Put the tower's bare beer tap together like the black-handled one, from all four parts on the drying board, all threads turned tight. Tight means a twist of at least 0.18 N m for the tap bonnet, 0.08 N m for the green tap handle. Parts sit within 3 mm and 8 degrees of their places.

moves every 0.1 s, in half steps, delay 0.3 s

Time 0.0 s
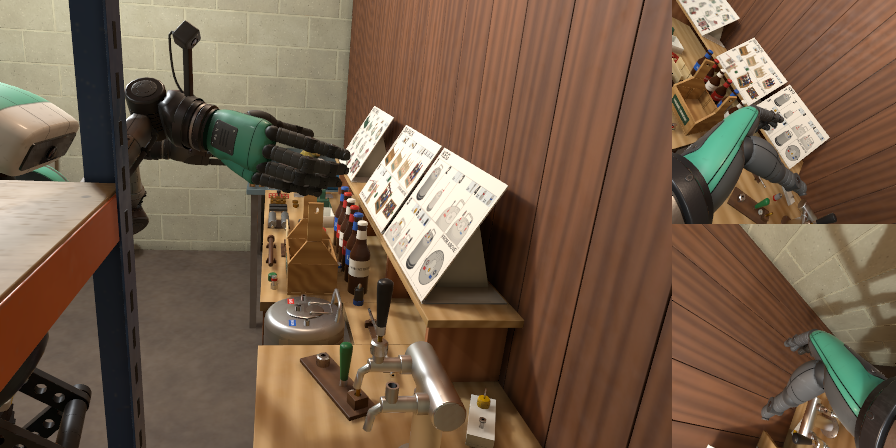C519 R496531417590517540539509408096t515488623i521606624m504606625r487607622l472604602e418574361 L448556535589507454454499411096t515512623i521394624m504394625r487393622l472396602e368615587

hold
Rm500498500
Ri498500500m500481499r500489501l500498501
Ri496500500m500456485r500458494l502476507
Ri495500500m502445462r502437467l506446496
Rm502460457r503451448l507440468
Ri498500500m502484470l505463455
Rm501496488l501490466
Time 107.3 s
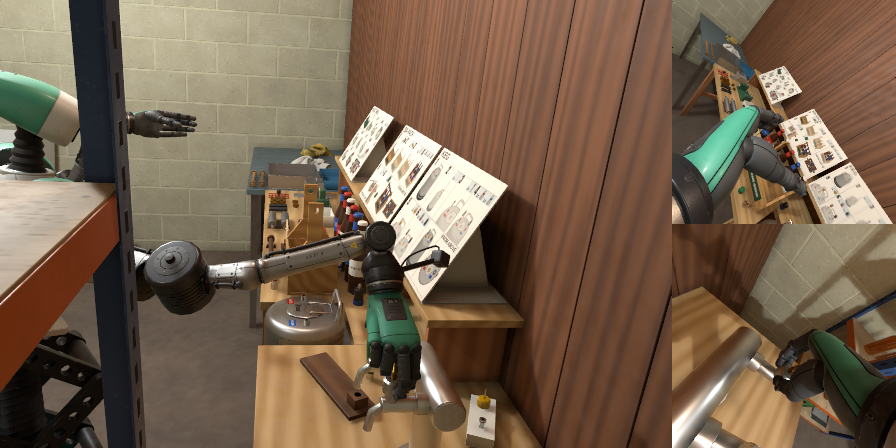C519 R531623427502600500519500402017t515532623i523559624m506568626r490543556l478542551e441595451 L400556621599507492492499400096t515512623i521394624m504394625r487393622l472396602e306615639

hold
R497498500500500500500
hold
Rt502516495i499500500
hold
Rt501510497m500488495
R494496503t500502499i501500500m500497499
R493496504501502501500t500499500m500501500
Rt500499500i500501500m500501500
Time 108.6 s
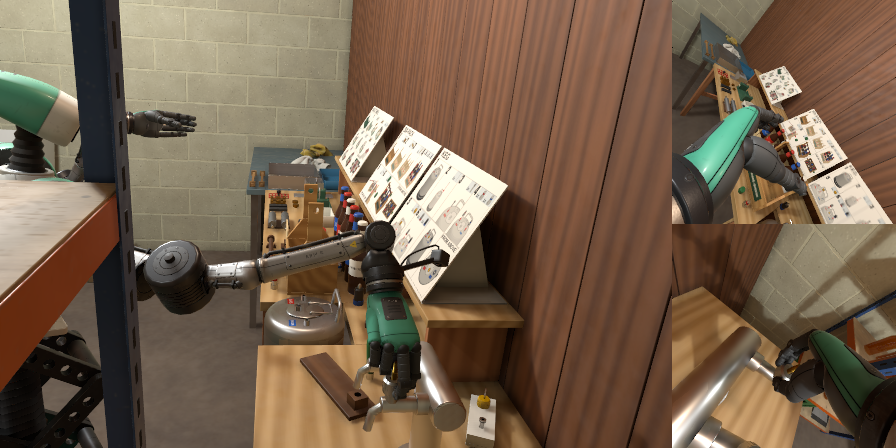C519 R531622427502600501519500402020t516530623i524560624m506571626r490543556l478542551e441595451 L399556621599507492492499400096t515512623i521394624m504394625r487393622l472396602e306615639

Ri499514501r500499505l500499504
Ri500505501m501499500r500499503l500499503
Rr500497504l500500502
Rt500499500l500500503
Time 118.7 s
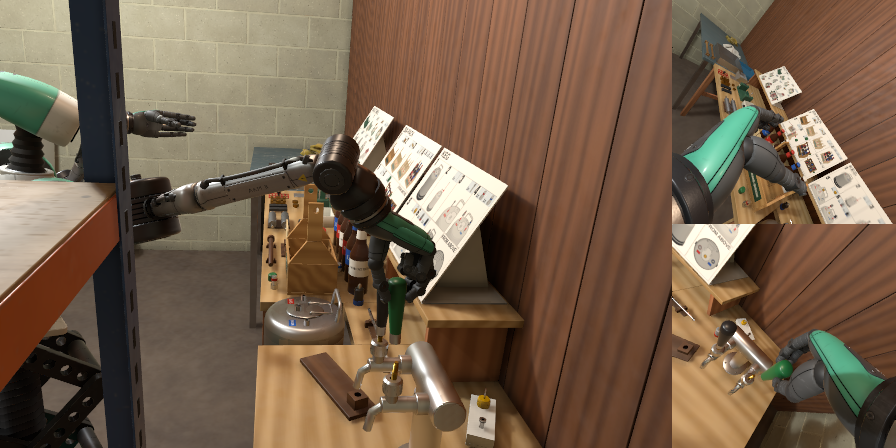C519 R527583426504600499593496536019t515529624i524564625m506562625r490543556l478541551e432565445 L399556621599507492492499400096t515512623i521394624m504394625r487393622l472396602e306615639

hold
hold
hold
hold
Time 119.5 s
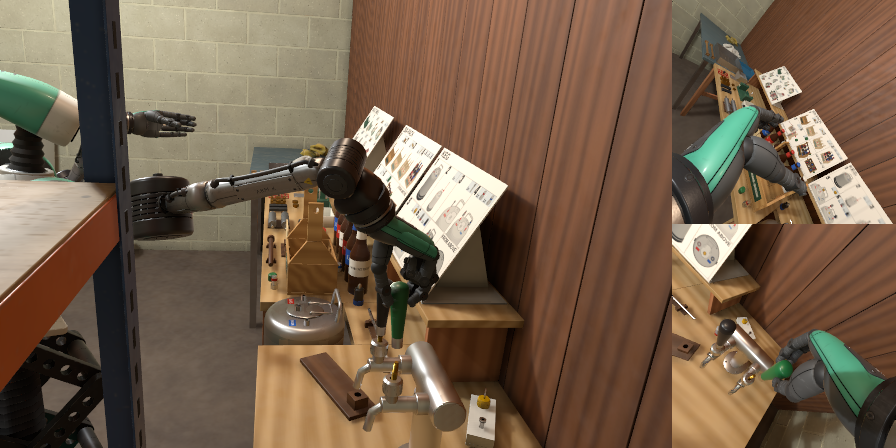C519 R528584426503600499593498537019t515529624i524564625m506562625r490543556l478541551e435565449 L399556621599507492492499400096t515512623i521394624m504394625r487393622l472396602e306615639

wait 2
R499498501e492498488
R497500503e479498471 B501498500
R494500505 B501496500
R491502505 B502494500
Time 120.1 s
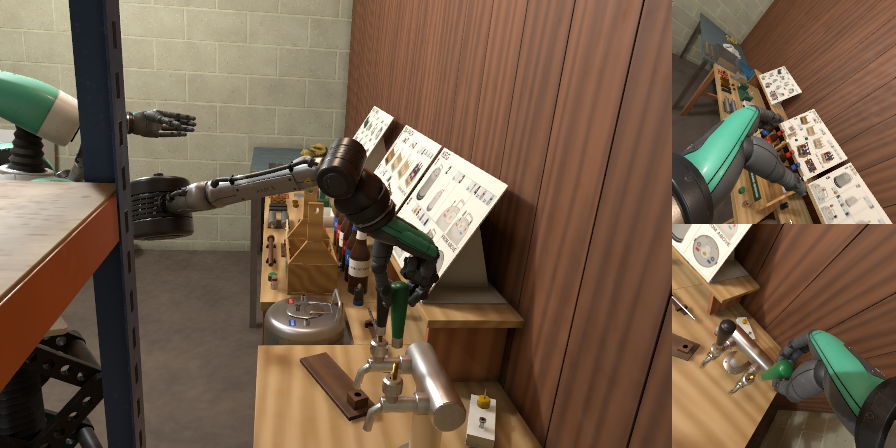C519 R528584426503600499593497537019t515529624i524564625m506562625r490543556l478541551e435565449 L399556621599507492492499400096t515512623i521394624m504394625r487393622l472396602e306615639

R488502508 B503493500
R485500511 B504492500
R484500515501498501500 B504491500
R481500515 B504489500
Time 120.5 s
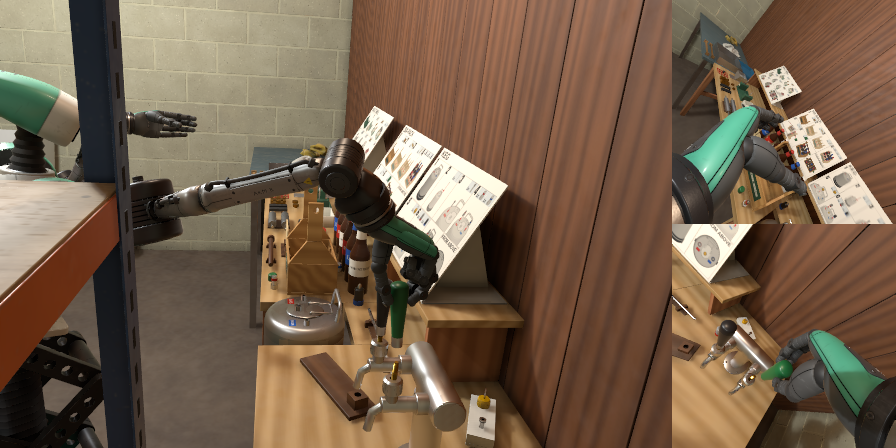C519 R528584426503600499593498536019t515529624i524564625m506562625r490543556l478541551e431565441 L400556620599507492492499400096t515512623i521394624m504394625r487393622l472396602e307615638

R480500513 B504488500
R481500512 B504489500
R481500512t502512497i498491498e483524478 B504489500
R481498515t502514496i498490497m500496499e487522482 B504490500
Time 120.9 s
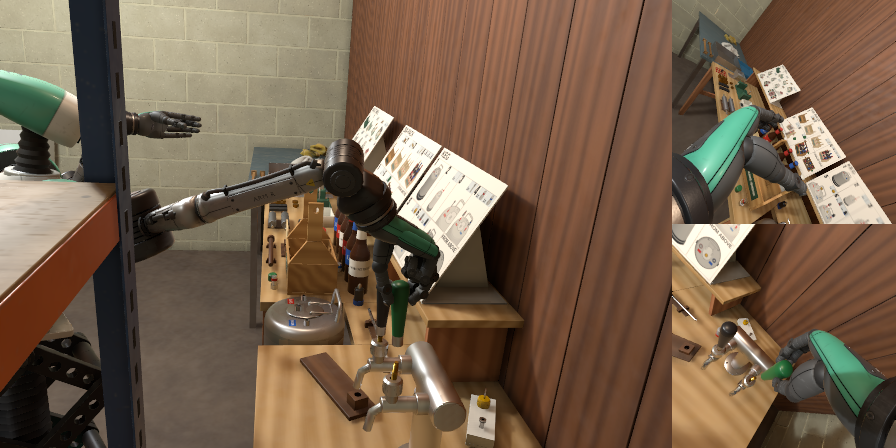C519 R528584427503600499593498537019t515529624i524564625m506562625r490543556l478541551e430568431 L404556619599507492492499400096t515512623i521394624m504394625r487393622l472396602e311615636

R482498513t501510498i499492498m501498500e491520487 B504491500
R485500511e491518490 B503493500
R487498509500498500500 B503494500
B502495500
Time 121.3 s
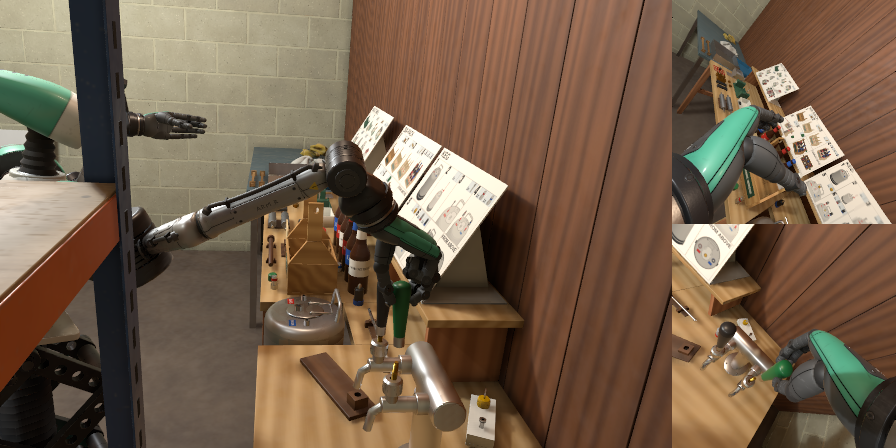C519 R528584426503600500593497536019t515529624i524564626m506562625r490543556l478541551e431573424 L408556616599507492492499400096t515512623i521394624m504394625r487393622l472396602e315615633

R494498503
hold
hold
hold
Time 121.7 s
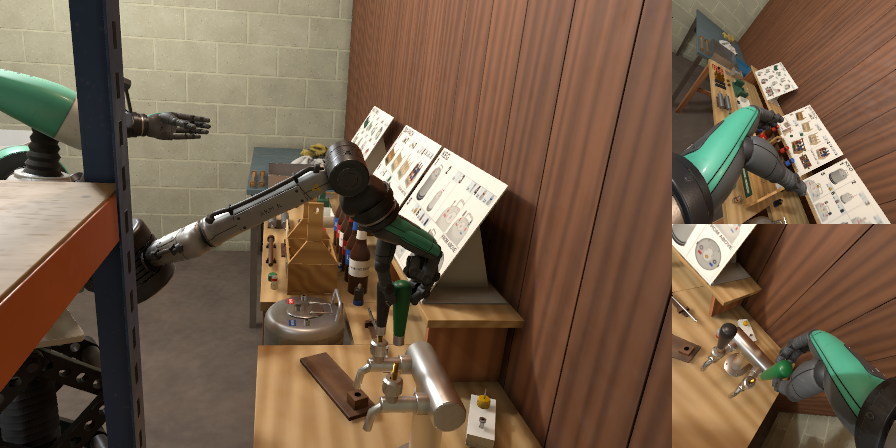C519 R528584426503600500593497537019t515529624i524564626m507563626r490543556l478541551e433576421 L411556615599507492492499400096t515512623i521394624m504394625r487393622l472396602e318615632

hold
hold
R502510496501502504500
R503518494501502507500t502510497
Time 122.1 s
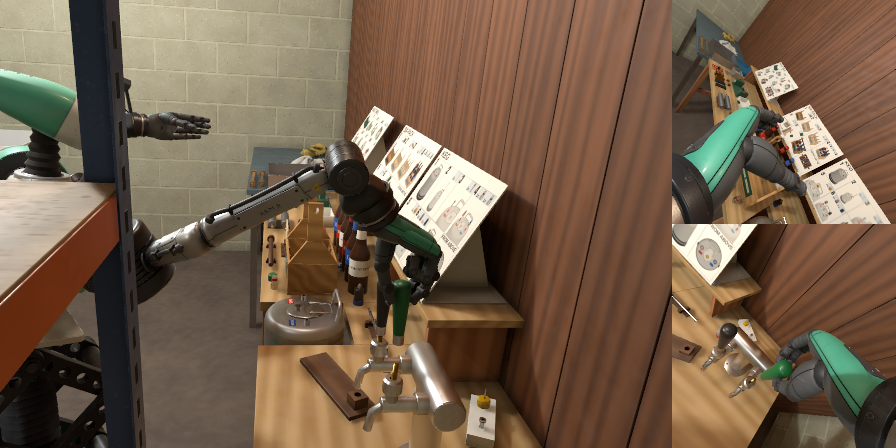C519 R528584426503600500593497537019t515529624i524564626m507563626r490543556l478541551e433577421 L411556615599507492492499400096t515512623i521394624m504394625r487393622l472396602e318615632

R503514497
hold
hold
hold
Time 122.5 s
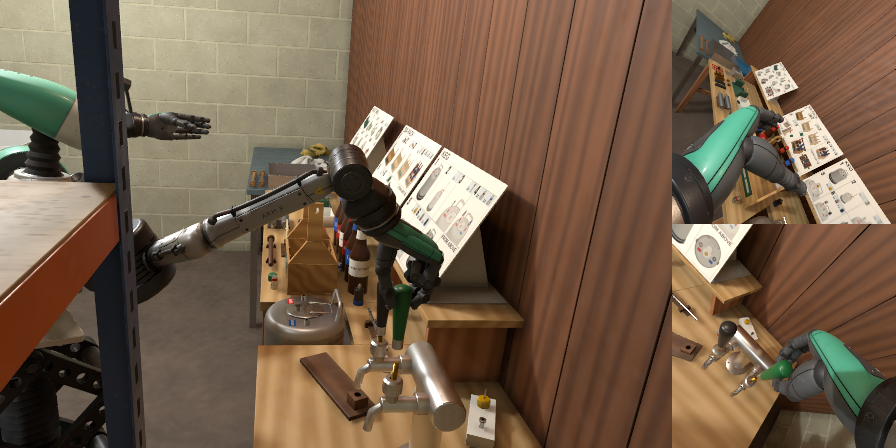C519 R528586426500600500593500536019t515529624i524564626m507563626r490543556l478541551e433576421 L411556614599507492492499400096t515512623i521394624m504394625r487393622l472396602e318615632

hold
R501510501
R504520504
R504522504
R503518503
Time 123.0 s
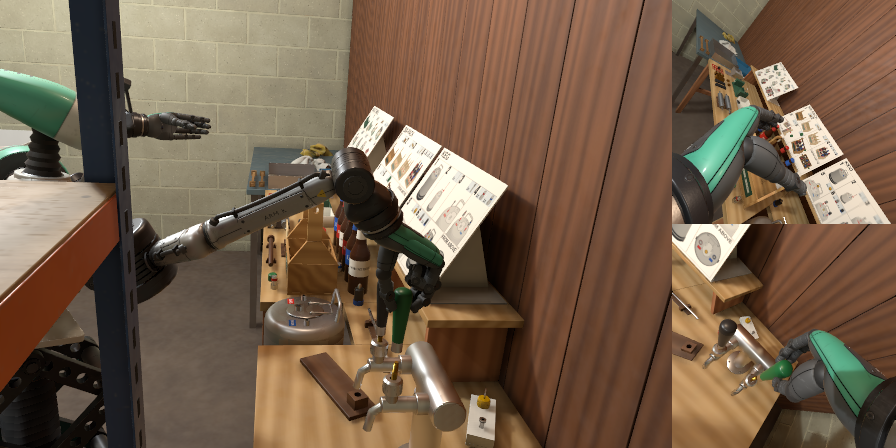C519 R529586425500600500593500536019t515529624i524564626m507563626r490543556l478541551e434576421 L411556614599507492492499400096t515512623i521394624m504394625r487393622l472396602e318615632

R501510501
hold
hold
hold
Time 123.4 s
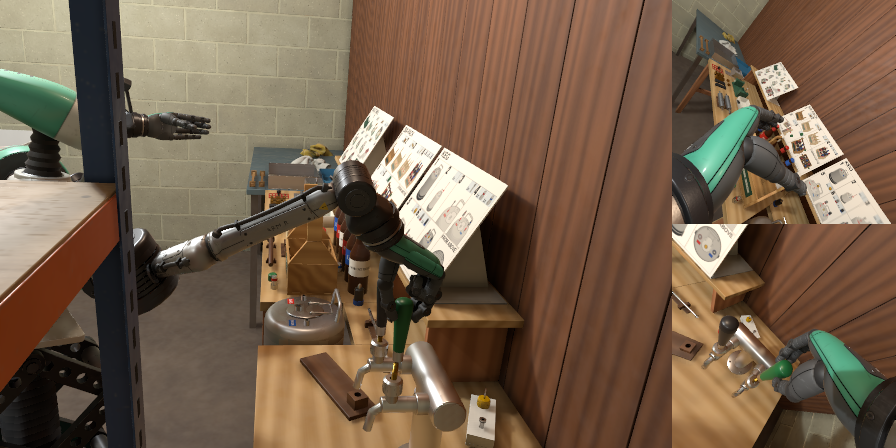C519 R530591426500600500593500536019t515529624i524564626m507563626r490543556l478541551e434580421 L411556614599507492492499400096t515512623i521394624m504394625r487393622l472396602e318615632

Rt503510498m499497499
hold
hold
R499498499
hold
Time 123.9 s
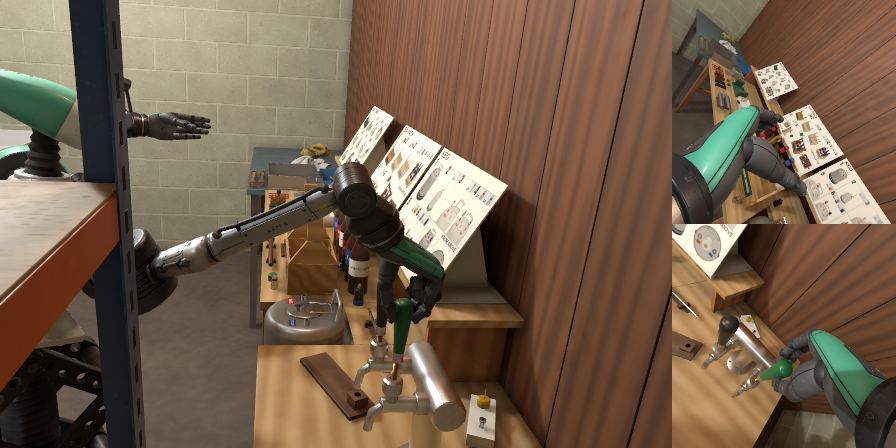C519 R530591426500600500593500536019t516529624i524564626m506562626r490543556l478541551e434580421 L411556614599507492492499400096t515512623i521394624m504394625r487393622l472396602e318615632

hold
hold
R499500501
hold
R500502503t500510497m500499499
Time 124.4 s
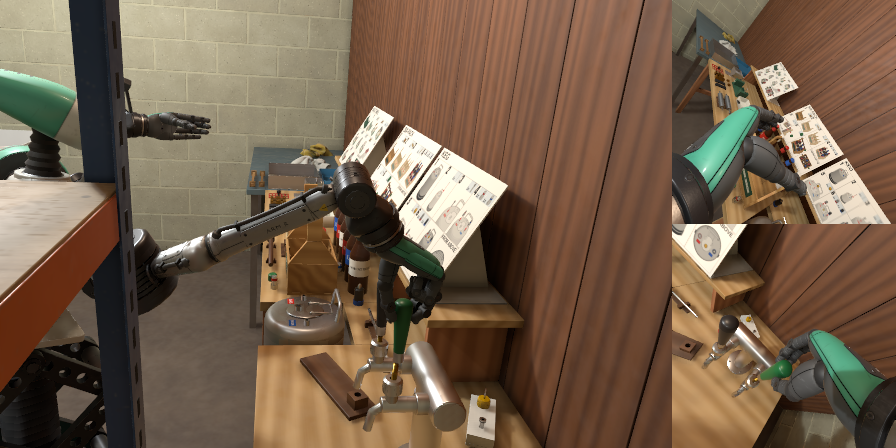C519 R529591426500600500593500536019t517529624i524564626m506562625r490543556l478541551e434580421 L411556614599507492492499400096t515512623i521394624m504394625r487393622l472396602e318615632

hold
R500504500
R500504500
R500504500
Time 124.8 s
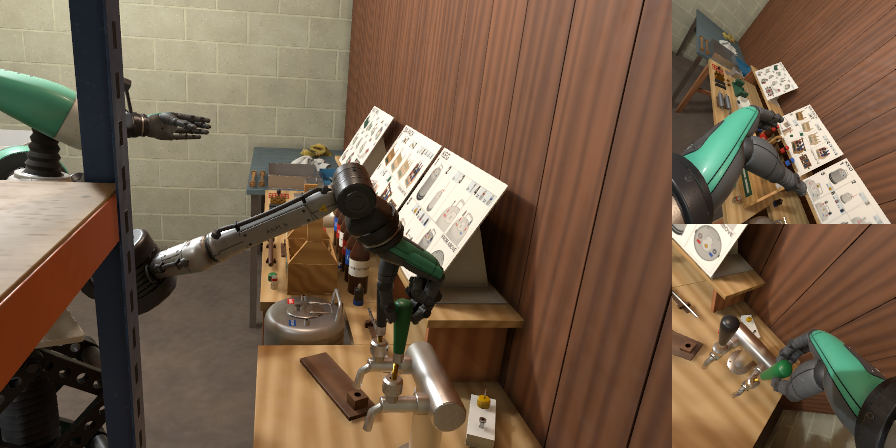C519 R529591426500600500593500536019t516529624i524564626m506562625r490543556l478541551e434580420 L411556614599507492492499400096t515512623i521394624m504394625r487393622l472396602e318615632

R500504500
R500506500i498491497m500497499
R500500500t502511497i498490497
hold
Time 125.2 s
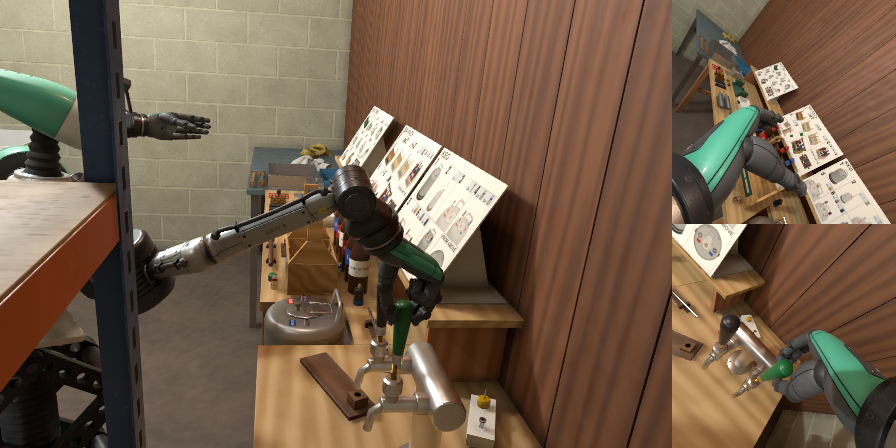C519 R529592426500600500593500536019t515529624i524564626m506563625r490543556l478541551e433580420 L411556614599507492492499400096t515512623i521394624m504394625r487393622l472396602e318615632

R503500500t502512497
hold
hold
hold
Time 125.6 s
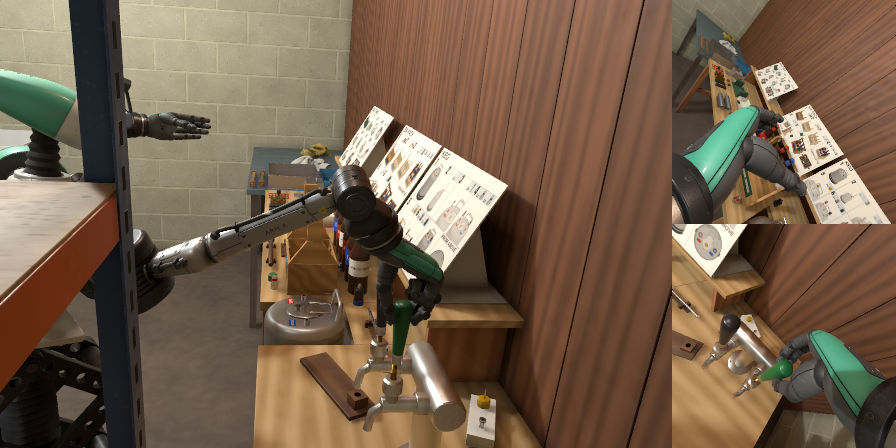C519 R529592426500600500593500536019t515529624i524564625m506562625r490543556l478541551e433580420 L411556614599507492492499400096t515512623i521394624m504394625r487393622l472396602e318615632

R500488500
R500478497
R499476496
R499478499
R499482501
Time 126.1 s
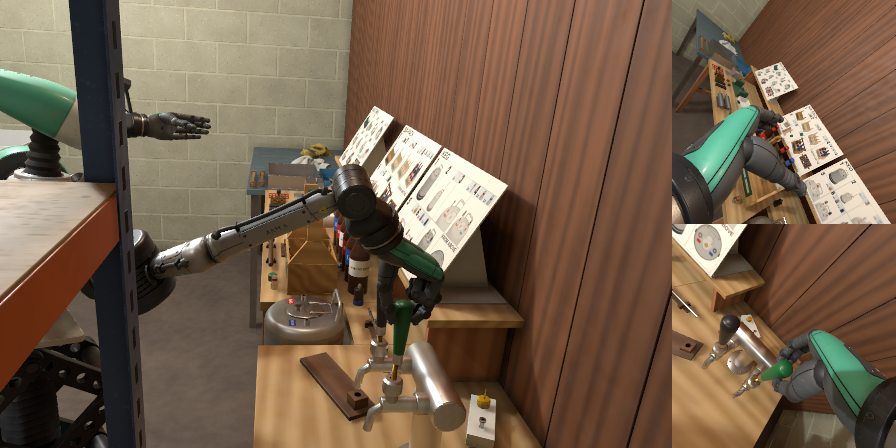C519 R529592426500600500593500536019t515529624i524564626m506562625r490543556l478541551e434580421 L411556614599507492492499400096t515512623i521394624m504394625r487393622l472396602e318615632

hold
hold
hold
R500512500
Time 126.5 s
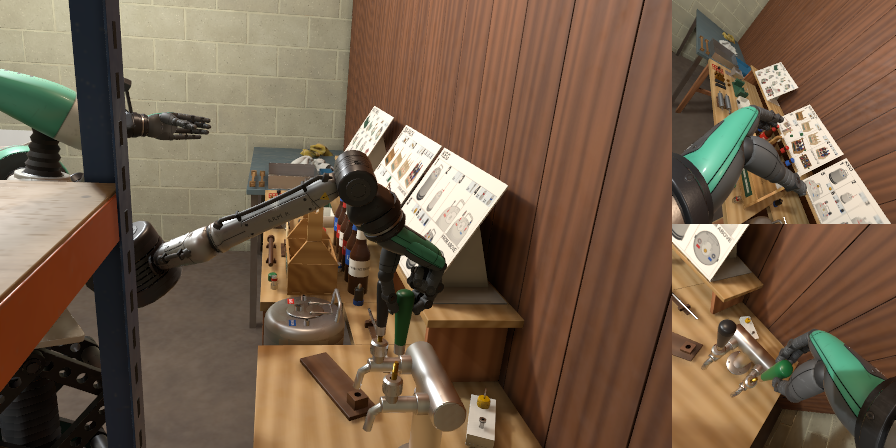C519 R529587426500600500593500536019t515529624i524564626m506562625r490543556l478541551e435577422 L411556614599507492492499400096t515512623i521394624m504394625r487393622l472396602e318615632

R500520503e507536499
R501520504e508534500
R501516504e501520499
Re499508499
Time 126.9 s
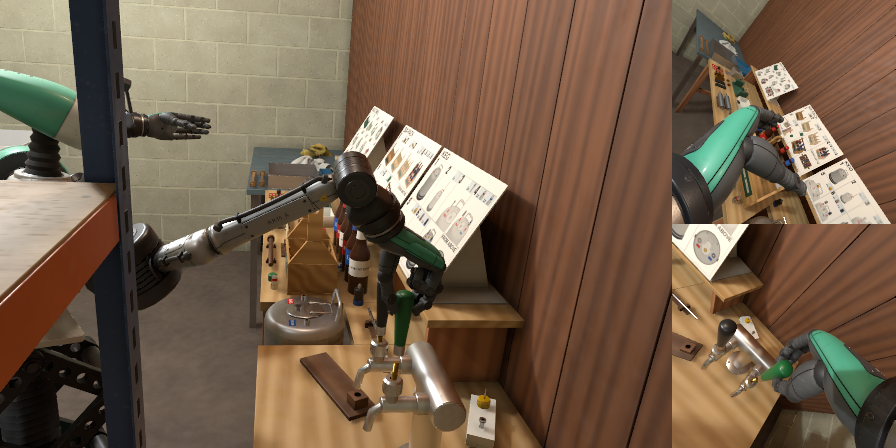C519 R529588426500600500593500536019t515529624i524564626m506562625r490543556l478541551e435578422 L411556614599507492492499400096t515512623i521394624m504394625r487393622l472396602e318615632

R499502501
hold
hold
hold
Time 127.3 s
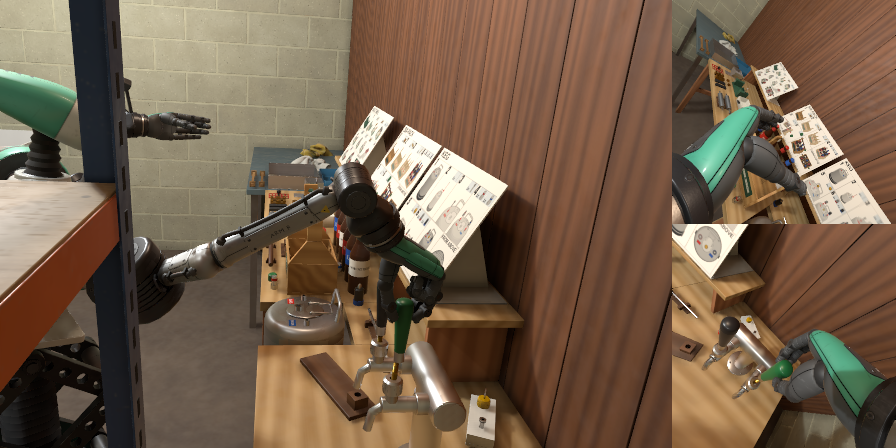C519 R530591427500600500593500536019t515529624i524564626m506562625r490543556l478541551e436583422 L411556614599507492492499400096t515512623i521394624m504394625r487393622l472396602e318615632

hold
R499500499
R497502500
R497504500
R500504500
R500502500
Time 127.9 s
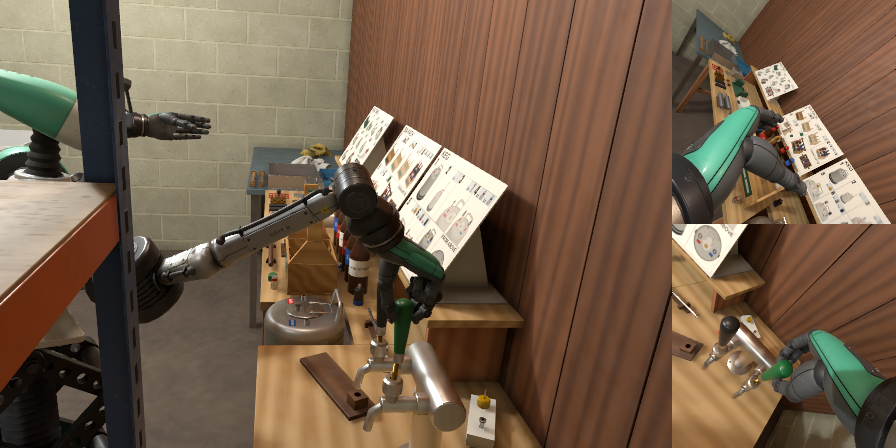C519 R530592426500600500593500536019t515529624i524564626m506562625r490543556l478541551e435583422 L411556614599507492492499400096t515512623i521394624m504394625r487393622l472396602e318615632

R500504500
R500506500
R500500500t502514496i498489496m501497499
hold
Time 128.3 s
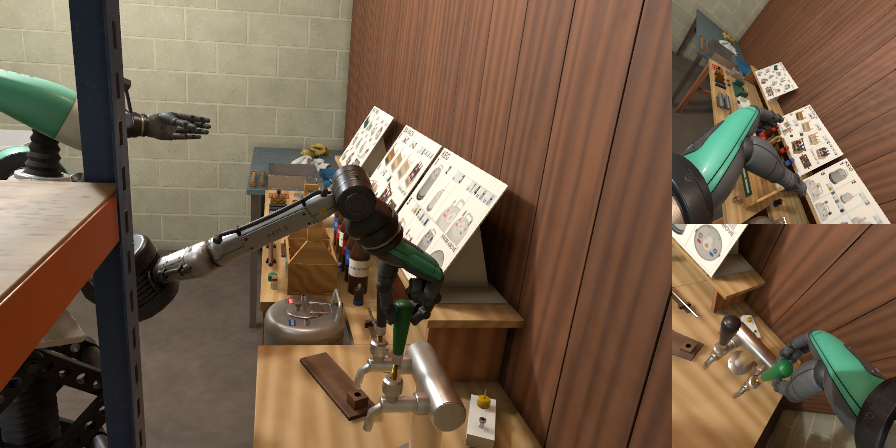C519 R529592426500600500593500536019t515529624i524564626m506562625r490543556l478541551e434582421 L411556614599507492492499400096t515512623i521394624m504394625r487393622l472396602e318615632

R503500500i498489497
hold
hold
hold
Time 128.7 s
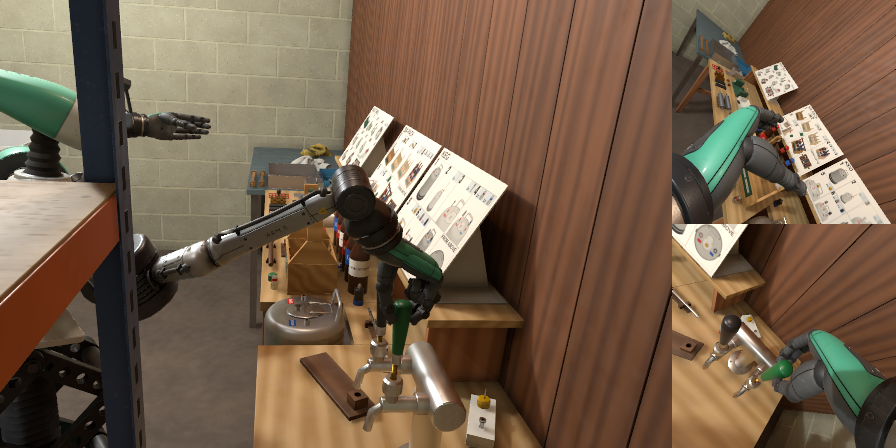C519 R529592426500600500593500536019t515529624i524564625m507562625r490543556l478541551e434582421 L411556614599507492492499400096t515512623i521394624m504394625r487393622l472396602e318615632

R500488500t502509498i498492498m500498500l500501500e505502506
R501480499e509500510
R499476496e507486507
R499478499e503480506
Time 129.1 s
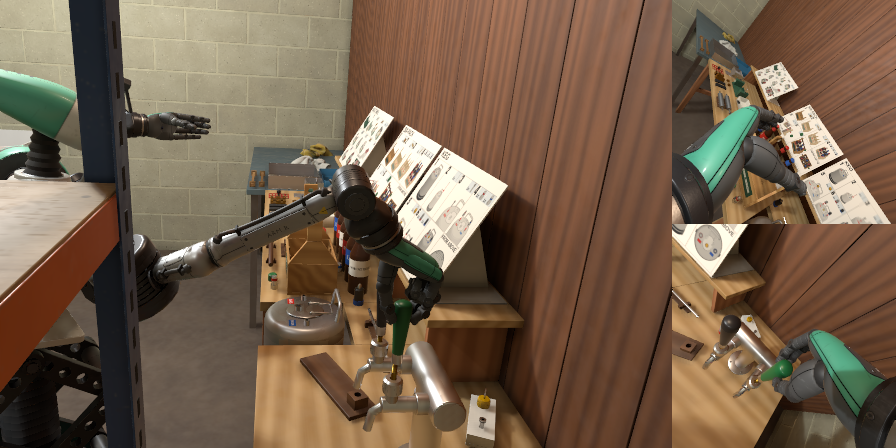C519 R529592426500600500593500536019t515529624i524564626m507563625r490543556l478541551e434582421 L411556614599507492492499400096t515512623i521394624m504394625r487393622l472396602e318615632

R500482500e503488506
Re503494503
R500498500
hold
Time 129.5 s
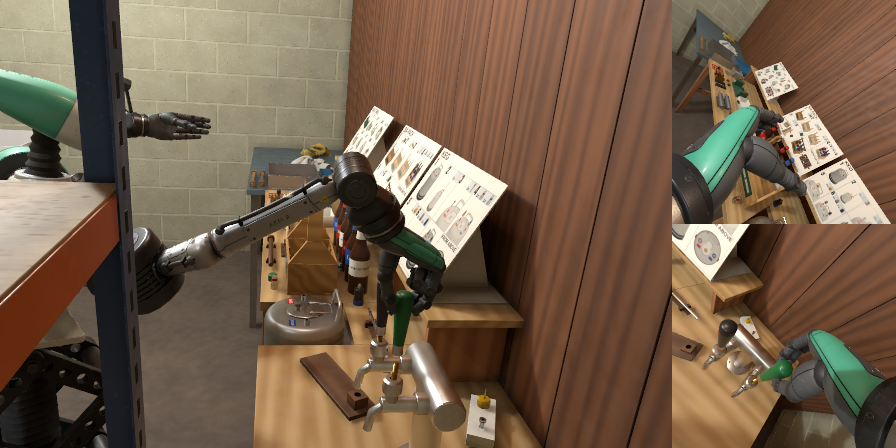C519 R529587426500600500593500536020t516529624i523564626m507563626r490544556l478542551e436580422 L411556614599507492492499400096t515512623i521394624m504394625r487393622l472396602e318615632

hold
R501508499
R503518500
R503522500
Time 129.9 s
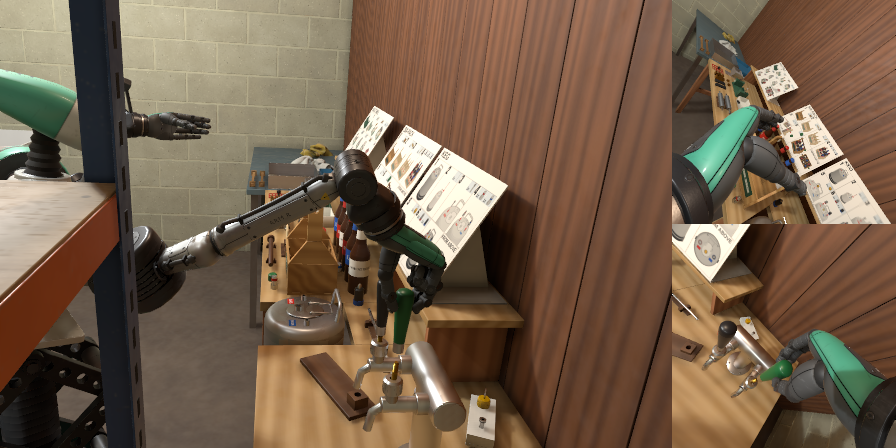C519 R530587426500600500593500536020t516529624i523564626m507563626r490544556l478542551e436580423 L411556614599507492492499400096t515512623i521394624m504394625r487393622l472396602e318615632

R501518501
R501510501
hold
R497498500t500510498i499492497
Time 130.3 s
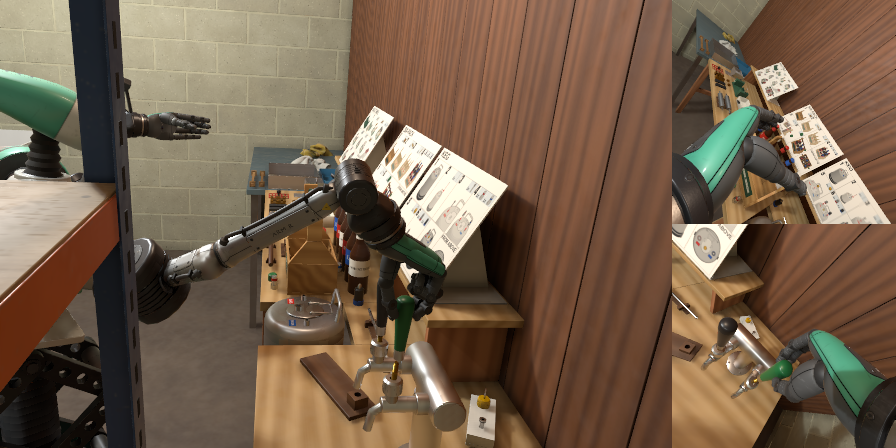C519 R530590426500600500593500536020t516529624i523564626m507563626r490544556l478542551e437584423 L411556614599507492492499400096t515512623i521394624m504394625r487393622l472396602e318615632

hold
hold
hold
R500500500
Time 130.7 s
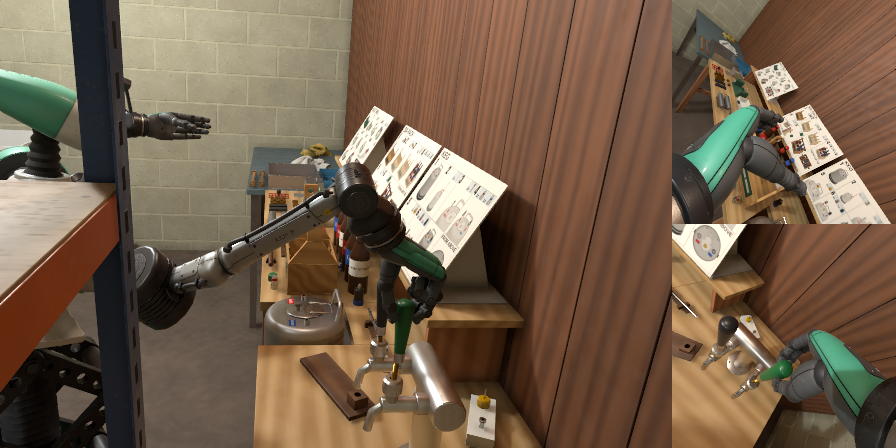C519 R530591426500600500593500536020t516529624i523564626m507563626r490544556l478542551e439587424 L411556614599507492492499400096t515512623i521394624m504394625r487393622l472396602e318615632

hold
R500502500
R499504501
R499506501
hold
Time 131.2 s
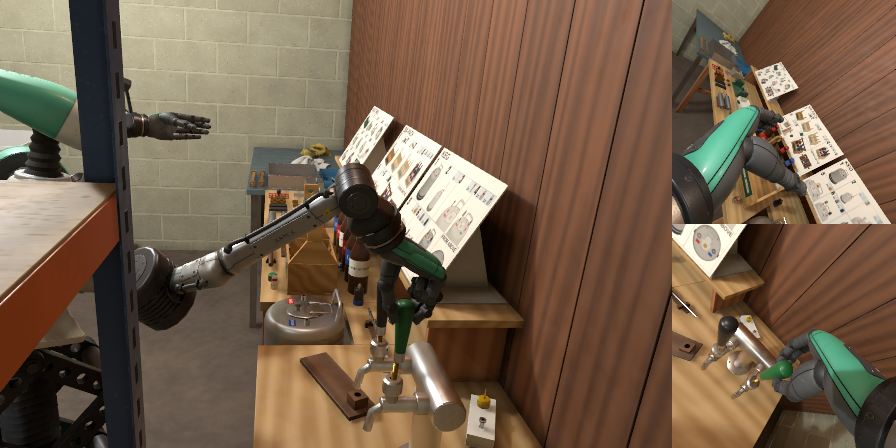C519 R530591426500600500593500536019t515529624i523564625m507563626r490544556l478542551e439588424 L411556614599507492492499400096t515512623i521394624m504394625r487393622l472396602e318615632

R500506500t502511497i499492498m499497499
R500500500t503514496i499491497m499496498
R501498499
hold
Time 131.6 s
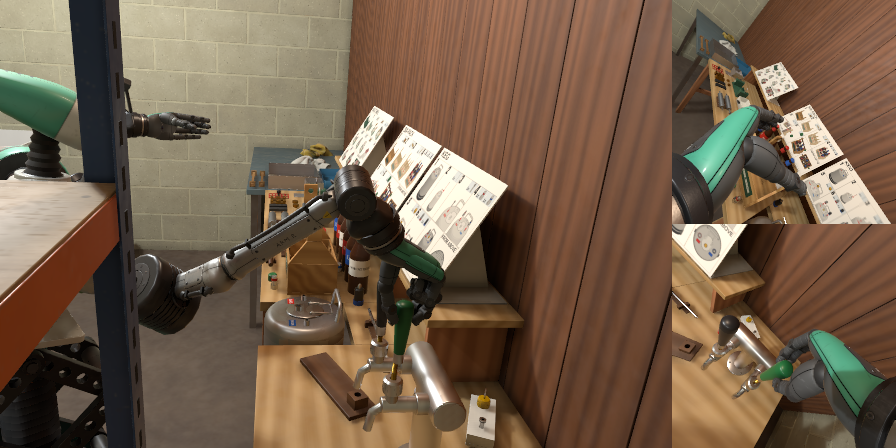C519 R530592426500600500593500536019t514529624i523564625m507562626r490544556l478542551e440591425 L411556615599507492492499400096t515512623i521394624m504394625r487393622l472396602e318615632

hold
hold
hold
R500500500t501509498i499492498m500498500
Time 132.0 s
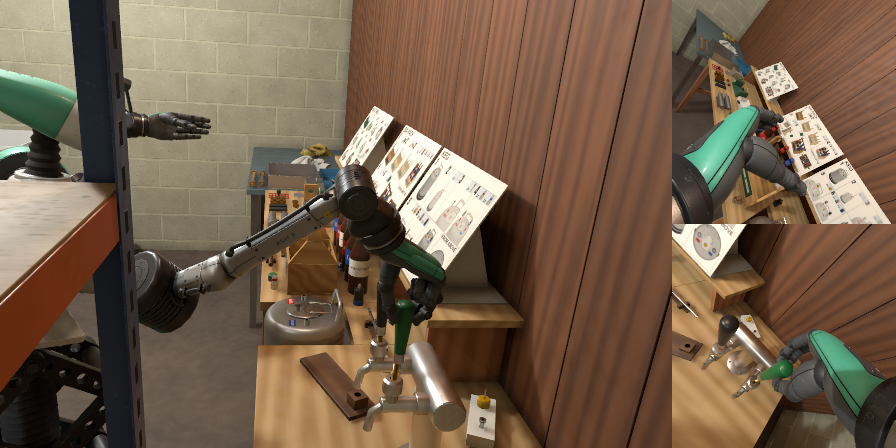C519 R530592426500600500593500536019t515529624i524564625m506562625r490544556l478542551e440589425 L411556614599507492492499400096t515512623i521394624m504394625r487393622l472396602e318615632

R500502500
R500504500
R500506500i498492498
R500500500t501511498i498491498m500497499
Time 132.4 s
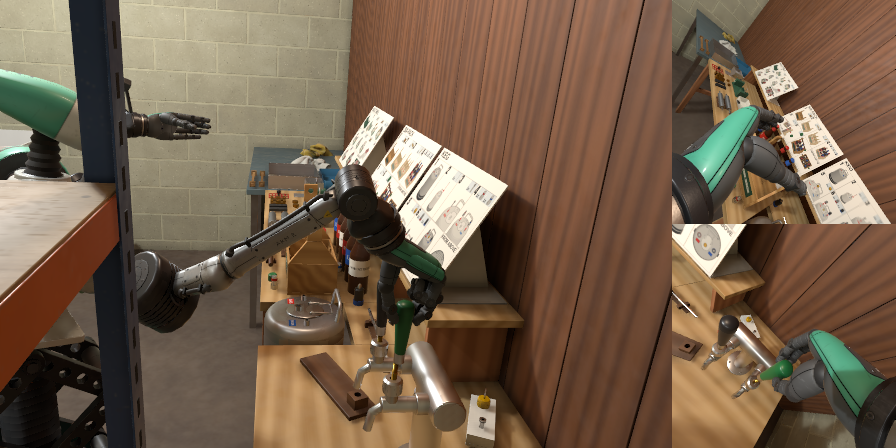C519 R530592426500600500593500536019t515529624i524564625m506562626r490544556l478542551e440589425 L411556614599507492492499400096t515512623i521394624m504394625r487393622l472396602e318615632

Rt502512497
hold
hold
Ri498490497
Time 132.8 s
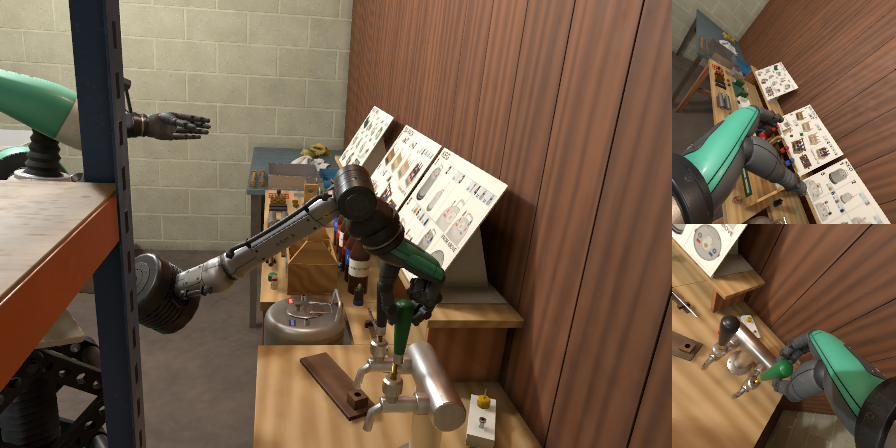C519 R530592426500600500593500536019t515529624i524564626m506562626r490544556l478542551e440590425 L411556615599507492492499400096t515512623i521394624m504394625r487393622l472396602e318615632

hold
Rt501511497i498491497
R500494500t501509498m500498499
R500484497i499492498
R500476494
R499472496t501511497
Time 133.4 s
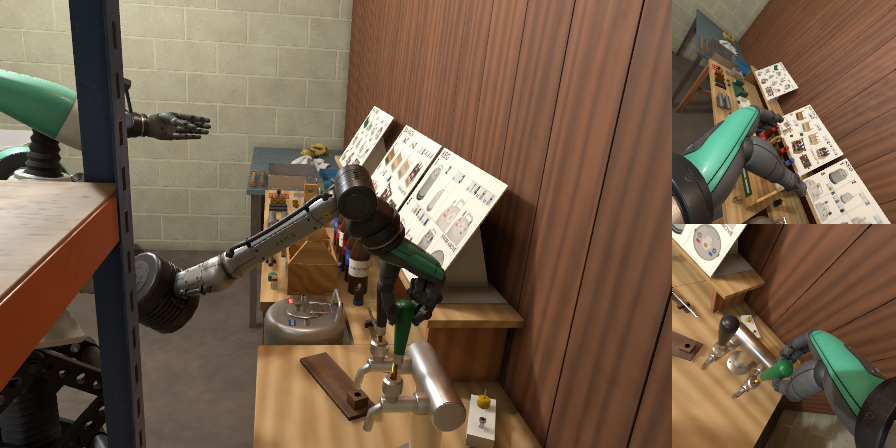C519 R530592426500600500593500536019t515529624i524564626m506562626r490544556l478542551e440590425 L411556614599507492492499400096t515512623i521394624m504394625r487393622l472396602e318615632

R500478500t502512497i499491497m500497499
R500488500t502510497i499492497m500498499
hold
hold
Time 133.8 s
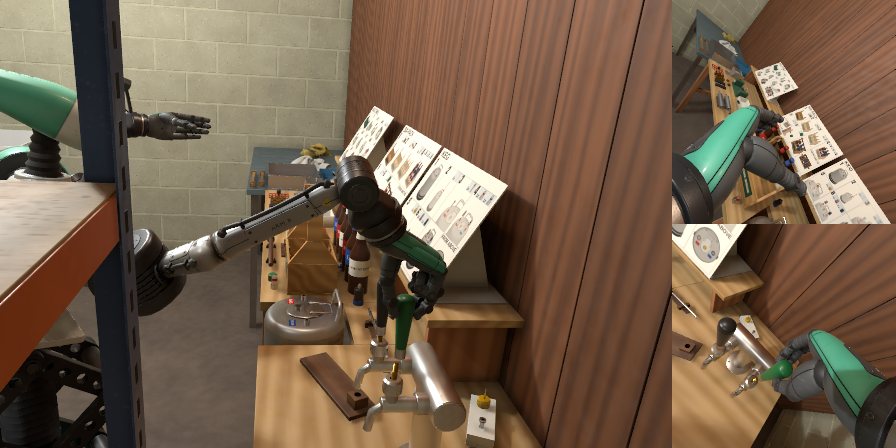C519 R530588426500600500593501536019t515529624i524564626m506562626r490544556l478542551e436579423 L411556614599507492492499400096t515512623i521394624m504394625r487393622l472396602e318615632

R497502500i498492498
R494512500
R496518504
R500518508e527562518
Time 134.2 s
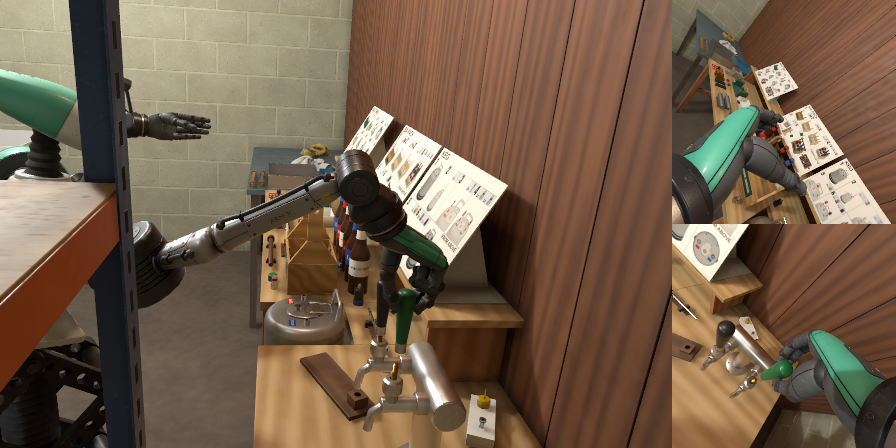C519 R530587426500600500593500536019t515529624i524564625m506562625r490544556l478542551e436578423 L411556614599507492492499400096t515512623i521394624m504394625r487393622l472396602e318615632

R500516506t501512497i499491497m500497499e533558527
R497512503t501513497i499490497
Rm500496499
Rt502511497m500497499
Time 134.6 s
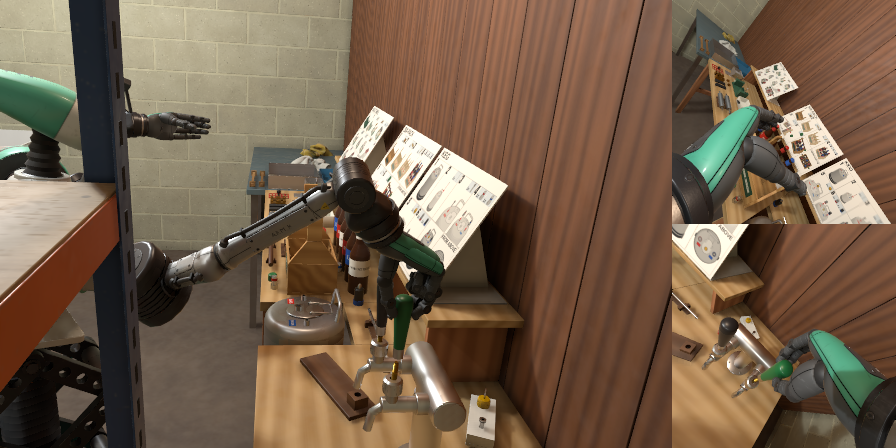C519 R529590426500600500593500536019t515529624i524564626m506562625r490544556l478542551e439587424 L411556614599507492492499400096t515512623i521394624m504394625r487393622l472396602e318615632

hold
Rt502509498i498492498m501498499
hold
R500502500
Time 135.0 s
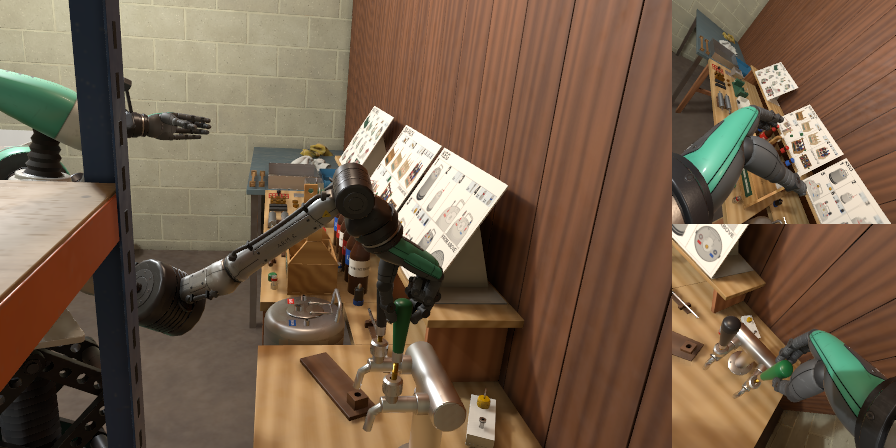C519 R529591426500600500593500536019t515529624i524564625m506562626r490544556l478542551e441592427 L411556614599507492492499400096t515512623i521394624m504394625r487393622l472396602e318615632

hold
R499504501
R499504501
R500506500
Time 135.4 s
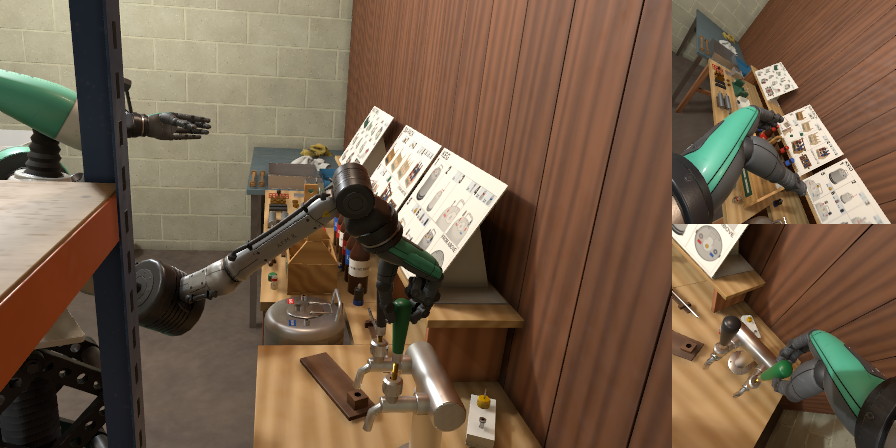C519 R529592426500600500593500536019t515528624i524564626m507562625r490544556l478542551e442593427 L411556614599507492492499400096t515512623i521394624m504394625r487393622l472396602e318615632

R500500500t501512497
Ri498491497
R501500499
Rt502512497
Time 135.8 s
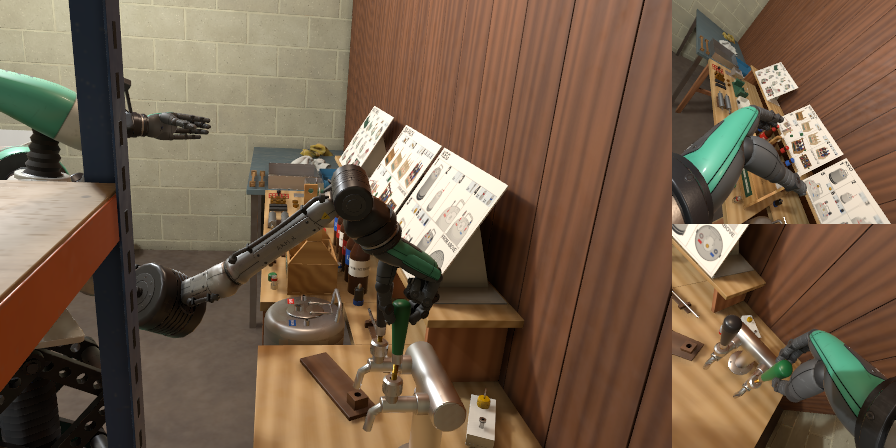C519 R529592427501600500593499536019t515528624i524564626m507562625r490544556l478542551e442594427 L411556615599507492492499400096t515512623i521394624m504394625r487393622l472396602e318615632

hold
hold
Rt502510498i499492498
hold
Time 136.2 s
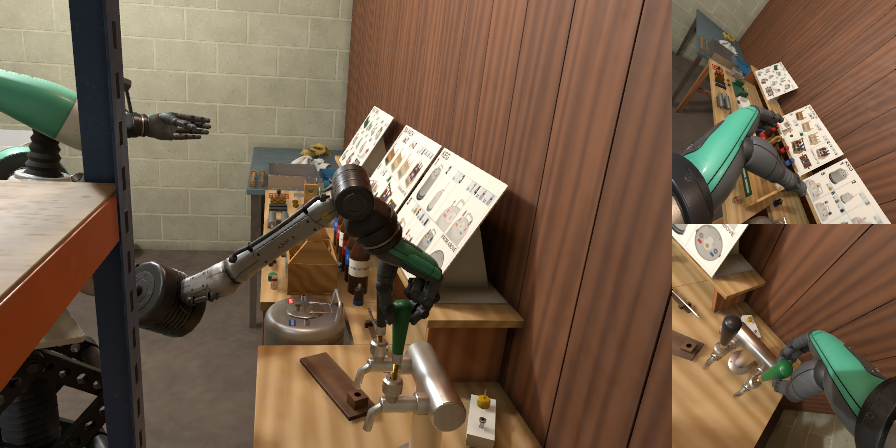C519 R529592426500600500593500536019t515529624i523564625m507562625r490544556l478542551e442593427 L411556614599507492492499400096t515512623i521394624m504394625r487393622l472396602e318615632

Rm500499500
R501502499
R501506499
hold
R500500500t502512497i499491497m500497499
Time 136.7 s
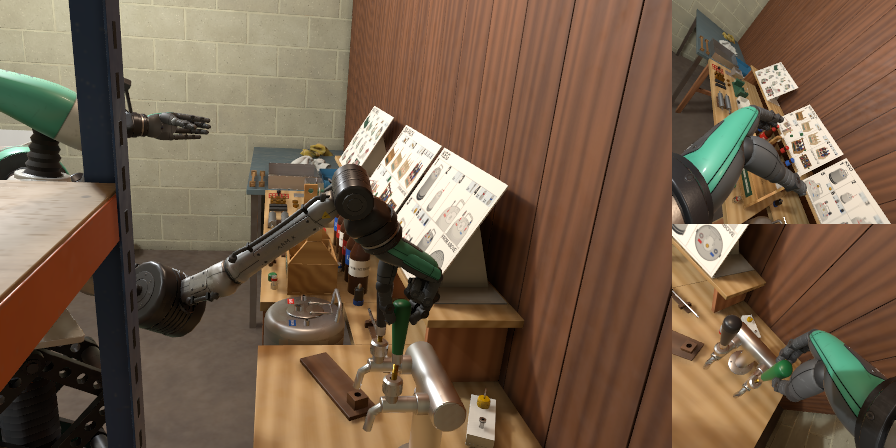C519 R529592427500600500593500536019t515529624i524564626m507562625r490544556l478542551e442593427 L411556614599507492492499400096t515512623i521394624m504394625r487393622l472396602e318615632

hold
hold
hold
Rt502513496
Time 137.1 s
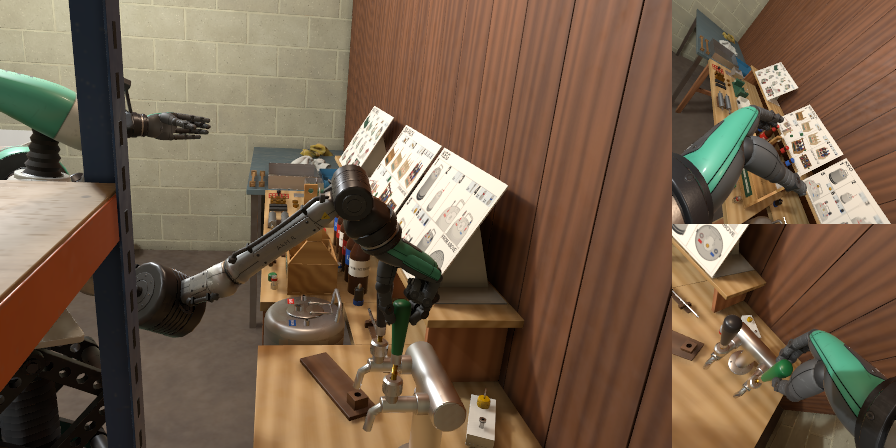C519 R529592427500600500593500536019t515529624i524564626m507563626r490544556l478542551e442594427 L411556615599507492492499400096t515512623i521394624m504394625r487393622l472396602e318615632

hold
R501498499t501510498i498492498m500498500
R501488501500498500500t501509498e487474485
R500480500m500498499e473446473
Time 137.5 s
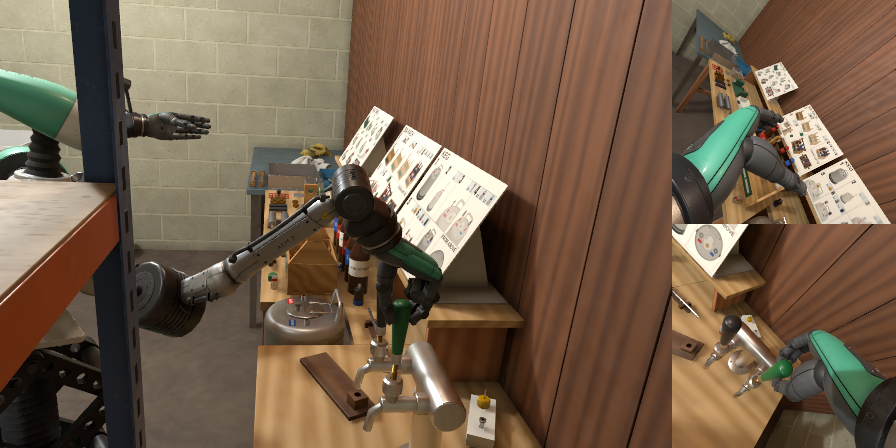C519 R529592426500600500593500536019t515529624i524564625m507562625r490544556l478542551e442593427 L411556614599507492492499400096t515512623i521394624m504394625r487393622l472396602e318615632

R497476494500502500500t502510497e467432473
R497474494t502512496i499491497m499497498e471434483
R500480497t502513496i498490497e480458493
Rt502514496m500496499e490480498
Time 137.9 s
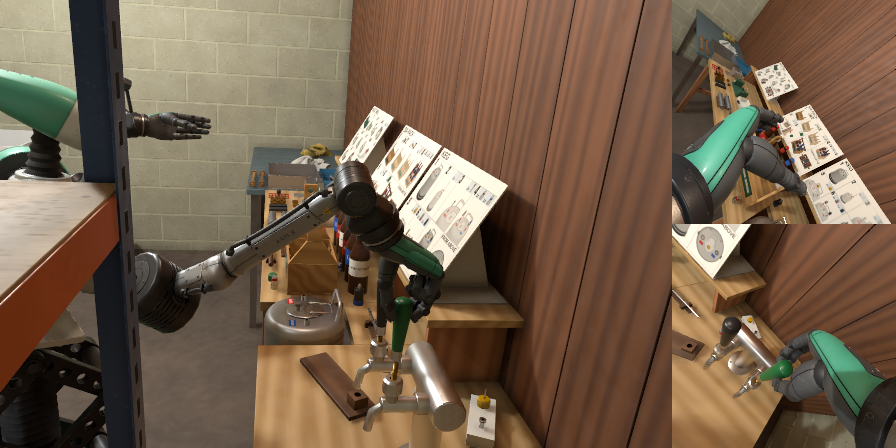C519 R529590427500600500593500537019t515529624i524564626m507562626r490544556l478542551e439588424 L411556614599507492492499400096t515512623i521394624m504394625r487393622l472396602e318615632

Rt501510498i498492498m500498500
Rt501509498i499492498m500499500
hold
R501506501
